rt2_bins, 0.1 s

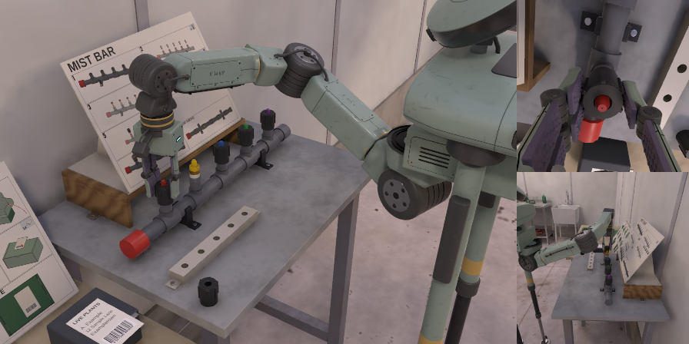R 662 262 119, 0 0 -100, -97 -23 0, 35. Base. Camera -69 1019 798, 47 -71 -53, -83 -55 0

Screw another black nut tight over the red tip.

0 128 128 128 128 128 88 193 128 128 128
